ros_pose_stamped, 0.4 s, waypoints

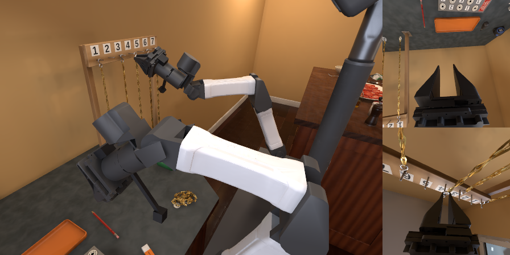R 612 -41 1315, 85 17 49, 5 91 -41, 13. L 370 360 1110, 76 14 -63, -15 99 3, 32. Camera 30 572 1497, 42 -76 -50, -86 -50 4
right_pose: {position: {x: 0.6117, y: -0.0414, z: 1.3146}, orientation: {x: -0.168, y: 0.475, z: -0.124, w: 0.855}}
right_gripper: {position: 0.0128}
left_pose: {position: {x: 0.3701, y: 0.3600, z: 1.1102}, orientation: {x: -0.059, y: 0.902, z: 0.047, w: 0.425}}
left_gripper: {position: 0.0319}

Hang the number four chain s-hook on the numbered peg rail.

right_pose: {position: {x: 0.6240, y: -0.0408, z: 1.3125}, orientation: {x: -0.162, y: 0.472, z: -0.128, w: 0.857}}
right_gripper: {position: 0.0102}
left_pose: {position: {x: 0.3700, y: 0.3599, z: 1.1102}, orientation: {x: -0.059, y: 0.902, z: 0.047, w: 0.425}}
left_gripper: {position: 0.0318}
